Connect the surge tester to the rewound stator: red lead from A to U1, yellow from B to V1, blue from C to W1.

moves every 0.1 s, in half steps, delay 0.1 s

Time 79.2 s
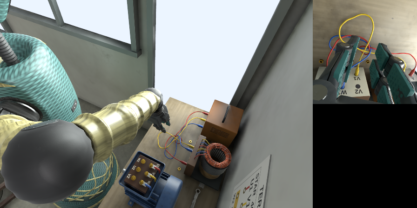C550 R506693376527596508556477580042e459565280

R423482575486514488540
R423482575484514487531
R423482575486514486540
R422482576488514487522
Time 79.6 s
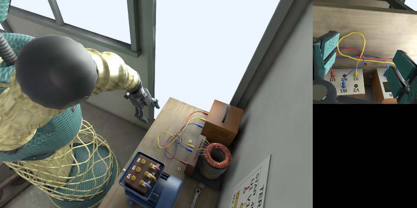C550 R489689392537593495562480576099e457551311

R423482573488512487513
R431484565489510489500
R444484555492508493500
R462490536497506497500
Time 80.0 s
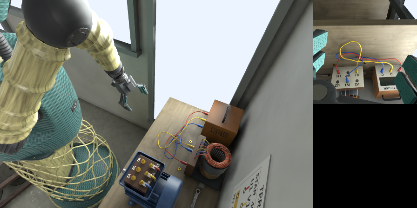C550 R476686405544589485566480572112e453545332

R479494520
R491498507500500500500
hold
R499500502
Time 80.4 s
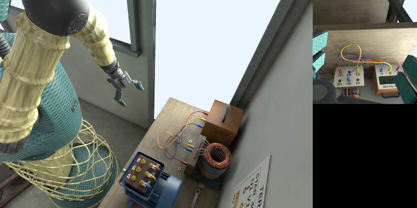C550 R471685409545588483567480571112e450543341

hold
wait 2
R500500500
R501500498
hold
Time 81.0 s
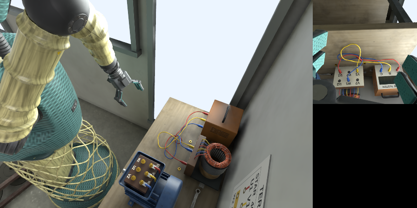C550 R471685409545588483567480572112e450543340

hold
hold
hold
hold
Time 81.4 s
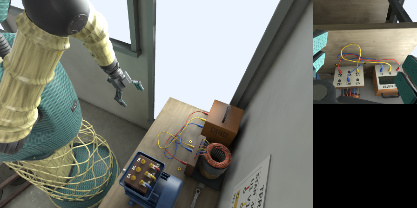C550 R471685409545588483567480572112e450543340

hold
hold
hold
hold
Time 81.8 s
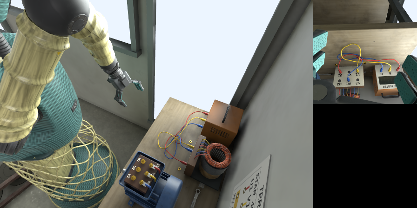C550 R471685409545588483567480572112e450543340

hold
hold
hold
hold
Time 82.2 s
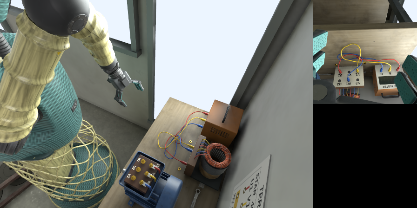C550 R471685409545588483567480572112e450543340

done
